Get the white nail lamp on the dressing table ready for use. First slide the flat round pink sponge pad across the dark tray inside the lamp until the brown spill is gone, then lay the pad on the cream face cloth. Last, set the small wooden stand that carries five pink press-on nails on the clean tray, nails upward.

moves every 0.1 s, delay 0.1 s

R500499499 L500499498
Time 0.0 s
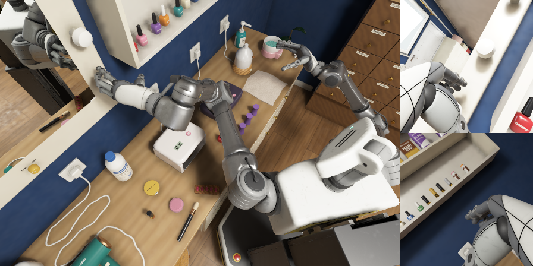C560 R584671443400503495494476597104t509490633i525612635m507613635r489613631e696727386 L435628373458525587587538531104t509510633i525388635m507387635r489387631e512679392

L502500497
L505501495
L511503491
L518504486
R500499498 L524507481498498499500
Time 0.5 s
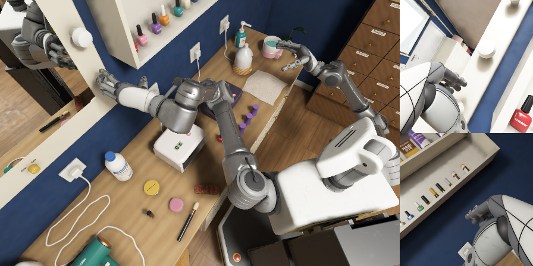C560 R584671444400503495494476597104t509490633i525612635m507613635r489613631e696727386 L440629370458524587587538531104t509510633i525388635m507387635r489387631e514678392

L528511477495496497500
L527513477494495496500e510493502
Re499501500 L523513479493495495500e517489502
L516510484493495496500e517489501
L510507489495497497500e509496501
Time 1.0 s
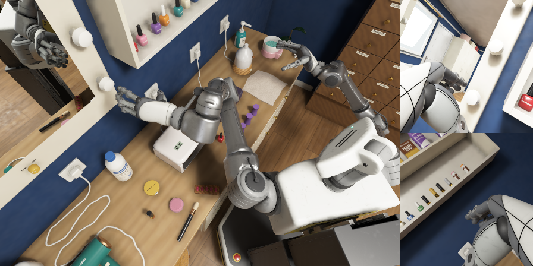C560 R584671443400503495494476597104t509490633i525612635m507613635r489613631e696727386 L452635359452535580586536536104t509510633i525388635m507387635r489387631e520673393

L505504494497498498500e504500499
Le503503500
hold
hold
hold
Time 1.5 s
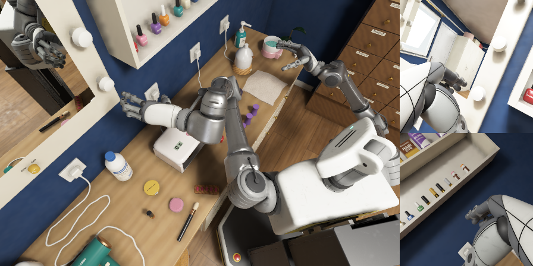C560 R584671443400503495494476597104t509490633i525612635m507613635r489613631e696727386 L453637358451538579586536536104t509510633i525388635m507387635r489387631e521673393

hold
hold
L499499497
hold
hold
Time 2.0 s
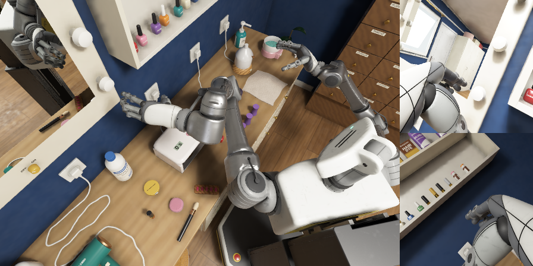C560 R584671443400503495494476597104t509490633i525612635m507613635r489613631e696727386 L453637358451538579586536536104t509510633i525388635m507387635r489387631e520672393

hold
hold
R500496499e499497501 L500497498e500501500
R500492499e499493501 L500493498e500497500
R499487498e499488500 L499488498e501492500
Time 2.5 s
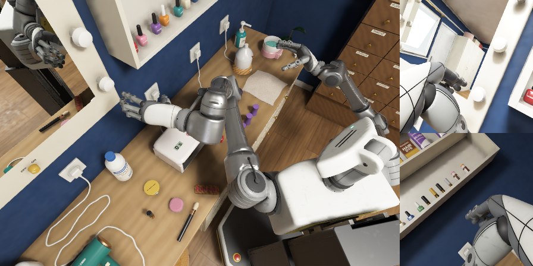C560 R584670444400503495494476597104t509490633i525612635m507613635r489613631e696726386 L453635358451538579586536536104t509510633i525388635m507387635r489387631e520671393

R499483498e499484500 L499484498e502488500
R499479498e499480500 L500480498e502484500
R500476499e499477501 L500476498e502481500
R500471498e499474503 L500472499e501477500
R500472498e499475503 L499473499e501478500
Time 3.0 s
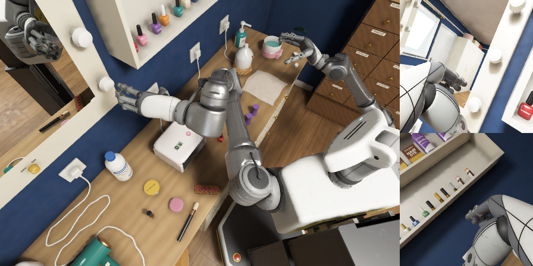C560 R584659443400503495494476597104t509490633i525612635m507613635r489613631e696715386 L453624358451538579586536536104t509510633i525388635m507387635r489387631e520659393

R499474498e499477502 L499475498e502480500
R499477499e499478501 L500477498e502482500
R499477499e499478501 L500477499e502482500
R500479499e499480500 L500479499e502484501
R500478498e499480500 L500479498e502483500
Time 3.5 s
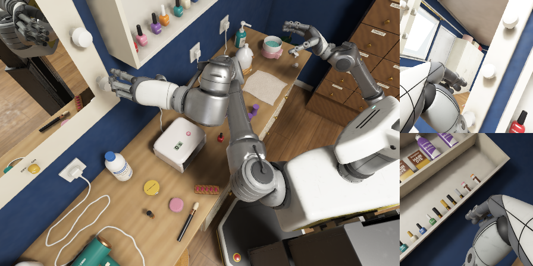C560 R584647444400503495494476597104t509490633i525612635m507613635r489613631e696703387 L453612358451538579586536536104t509510633i525388635m507387635r489387631e520647393

R500478498e499479500 L500479498e502483500
R499477498e499478501 L499478498e502482500
R499478499e499479501 L499479499e502483500
R500479499e499480500 L499479499e502484500
R500478499e499479500 L500478499e501483500
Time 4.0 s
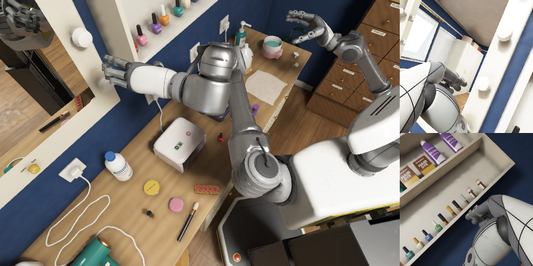C560 R584636444400503495494476597104t509490633i525612635m507613635r489613631e696692387 L453601358451538579586536536104t509510633i525388635m507387635r489387631e520636393

R500476498e499478501 L500477498e501482500
R499477498e499479501 L500478498e502483500
R499479498e499480500 L500480498e502484501
R499477498e499478500 L500478498e502482501
R500475498e499477501 L499476498e502480500
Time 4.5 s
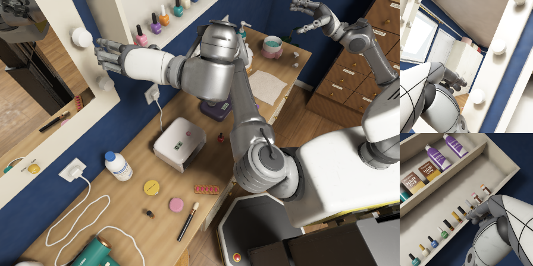C560 R584624444400503495494476597104t509490633i525612635m507613635r489613631e696681387 L453590358451538579586536536104t509510633i525388635m507387635r489387631e520625393

R500476498e499478501 L499477498e502482500
R499479498e499479500 L500479498e502484501
R499478499e499478500 L500478499e502483501
R499476499e499477501 L499477499e502482500
R500476498e499478501 L499477498e502482500
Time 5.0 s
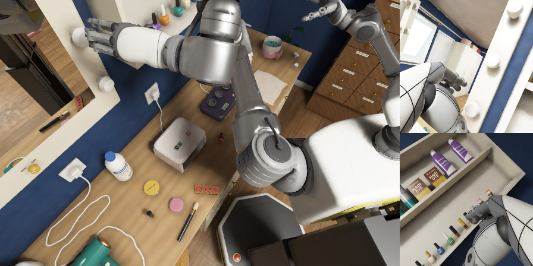C560 R584613444400503495494476597104t509490633i525612635m507613635r489613631e696669387 L453578358451538579586536536104t509510633i525388635m507387635r489387631e520613393

R500478498e499479501 L500478498e502483500
R500481498e499481500 L500481498e502486501
R499485498e499484498 L500486498e502490501
R499490498e497489499 L499491498
Re498495500 L499495498
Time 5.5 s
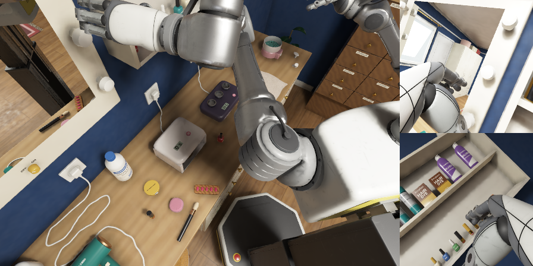C560 R584604443400503495494476597104t509490633i525612635m507613635r489613631e696660386 L453569358451538579586536536104t509510633i525388635m507387635r489387631e520605393

R499498499
hold
hold
R500498498 L500499498
hold
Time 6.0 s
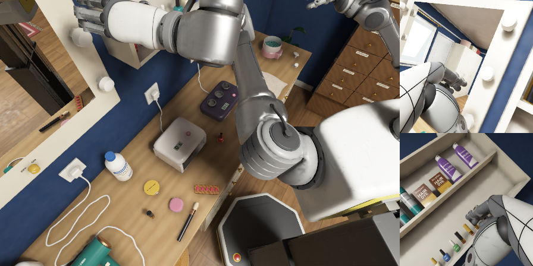C560 R584604444400503495494476597104t509490633i525612635m507613635r489613631e696660386 L453569358451538579586536536104t509510633i525388635m507387635r489387631e520604393

Li499500500m500504500
Li497500500m499525496r499517501
Li494500500m499554477r499546491
Li493500500m500555459r500565460
Lm501532456r501546444
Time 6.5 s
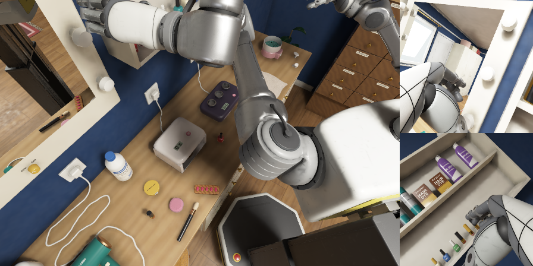C560 R584604444400503495494476597104t509490633i525612635m507613635r489613631e696660386 L453569358451538579586536536079t509510633i519388634m505442611r488439617e520604393

Lm501511474r502518455
Lm501503490
Lm500501494r500500494
Lr500500498
hold
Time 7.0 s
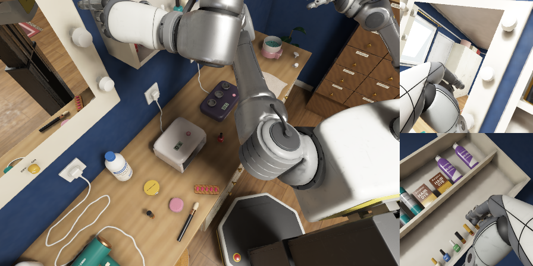C560 R584604444400503495494476597104t509490633i525612635m507613635r489613631e696660386 L453569358451538579586536536073t509510633i517389635m507453581r489457572e520604393

L499499497499499500500
L498499495498497501500e494512499
L497498494498495503500e489519499
L496498493497494504500e485525498
L496497492496493505500e481527496
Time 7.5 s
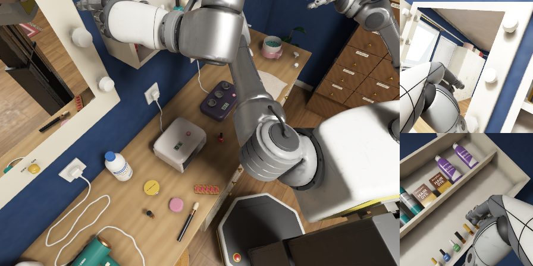C560 R584604444400503495494476597104t509490633i525612635m507613635r489613631e696660386 L452569356445539574583540540073t509510633i517389635m506453581r489457571e515609393

L497497491495492506500e477533495
L498497492494491508500e474537490
L499496494493490509500e470542487
L500496496492490510500e467546484
L503497499490490512500e465549478
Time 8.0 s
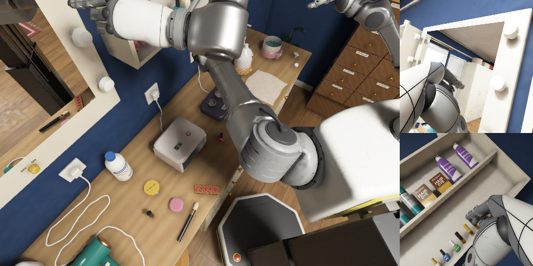C560 R584604444400503495494476597104t509490633i525612635m507613635r489613631e696660386 L451567352428538558568556547073t509510633i517389635m506453581r489457571e500627387

L506498503488490514500e464551472
L508501509487491515500e462553465
L510505514485493516500e461552458
L512510520483494517500e461551451
L514517525481496517500e462548445
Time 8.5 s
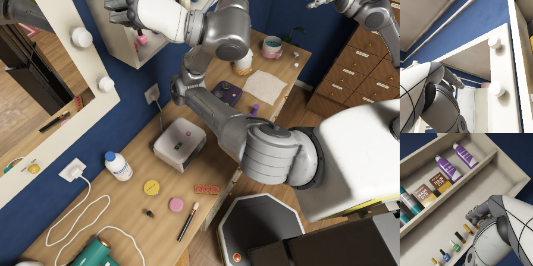C560 R584604444400503495494476597104t509490633i525612635m507613635r489613631e696660386 L455568358411528536541583538073t509510633i517389635m506453581r489457571e480651368

L515526529479498517500e463544438
L516536532477500517500e465539431
L516547532476502516500e468534426
L515559531474504515500e470527422
L514570527472505513500e472518421
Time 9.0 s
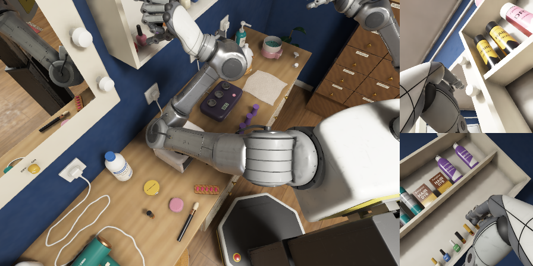C560 R584604443400503495494476597104t509490633i525612635m507613635r489613631e696660386 L463589374404512527513599500073t509510633i517389635m506453581r489457571e462670333

L513580520471507511500e476510420
L512588510470508508500e480502421
L511595499469509506500e484494422
L510597487468509503500e486487426
L509597474468508501500e489481432
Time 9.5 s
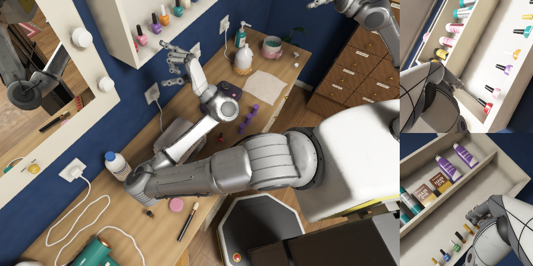C560 R584604443400503495494476597104t509490633i525612635m507613635r489613631e696660386 L469635378407513533494585448073t509510633i517389635m506453581r489457571e452669291

L508595462469508499500e491475437
L508589451470507497500e493471443
L509581442470506496500e495468450
L509572435471505495500e497466456
L509562431473503494500e497467462
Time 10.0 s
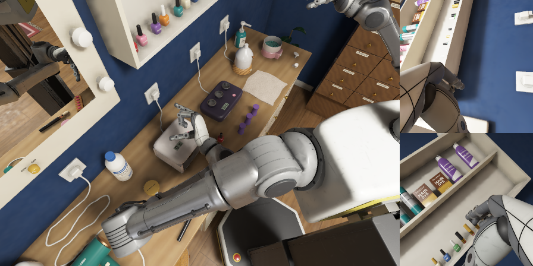C560 R584604443400503495494476597104t509490633i525612635m507613635r489613631e696660386 L473681352412534532487548413073t509510633i517389635m506453581r489457571e449654262

L509551430475502494500e498468469
L509541431477502494500e499468474
L508532435479501494500e499470479
L507524440482500495500e500474484
L507517447485500496500e499477488
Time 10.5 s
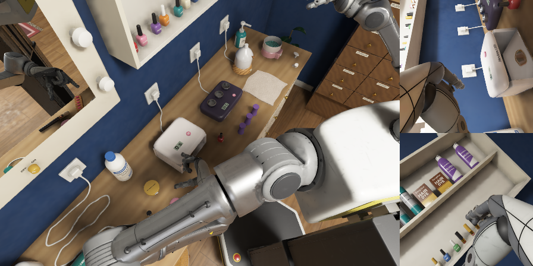C560 R584604443400503495494476597104t509490633i525612635m507613635r489613631e696660386 L478703317417552519486513402073t509510633i517389635m506453581r489457571e448637249

L506511456487499496500
L505507466490499497500
L504504476493499498500
L502502486496500499500
hold
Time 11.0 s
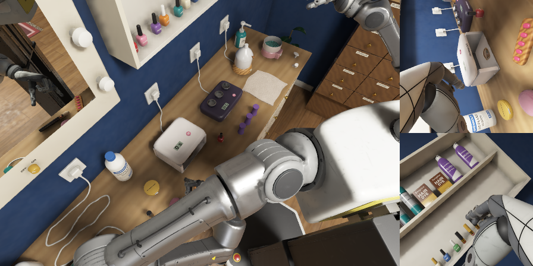C560 R584604443400503495494476597104t509490633i525612635m507613635r489613631e696660386 L480707300420559510486497401073t509510633i517389635m506453581r489457571e448630245

hold
hold
L501499499
hold
L502499499
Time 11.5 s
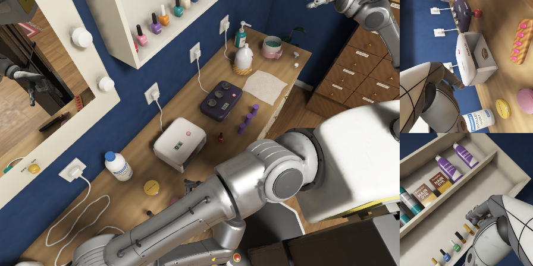C560 R584604443400503495494476597104t509490633i525612635m507613635r489613631e696660386 L480707300420559510486497401073t509510633i517389635m506453581r489457571e448630245

hold
hold
L501499499
hold
L501500499t501496501i500502501
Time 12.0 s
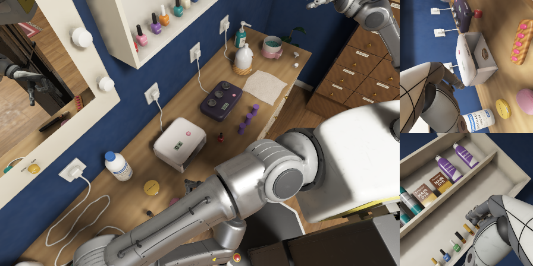C560 R584604443400503495494476597104t509490633i525612635m507613635r489613631e696660386 L481707300420559510486497401073t509510633i517389635m506453581r489457571e448630244

L500505500t501493501i499505501
L500512500
L499523500t501496500i500505500
L497533500t500497500e505521501
L496538500500499501500t500497500i500503500e507527502
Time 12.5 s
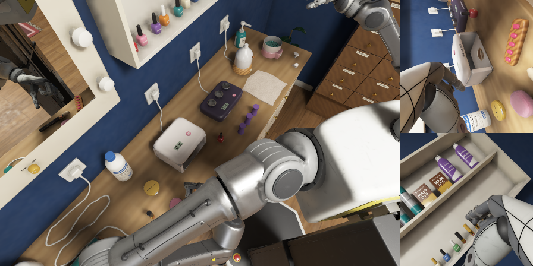C560 R584604443400503495494476597104t509490633i525612635m507613635r489613631e696660386 L480716301419558510486497401061t510502634i516397636m506453581r489457571e450637244

L495539500500499503500t500497500i500503500
L493537500500500506500t500483501i500517501m500500497r500499498
L491534500501501508500t500499500i500501500m500500499r500499500
L491530500501500509500t500491500i501508500m500500499r500500499
L492526501501500508500t499507499i500492499m500500501r500501501
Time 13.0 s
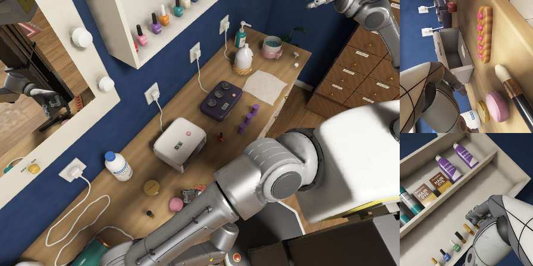C560 R584604443400503495494476597104t509490633i525612635m507613635r489613631e696660386 L475735301413548510487497401048t511493635i516406636m506453579r489456570e456652243

L494521500500500505500m500500501
L497518500500500502500r500500501
L498515500
L499513499e502508505
L500509499
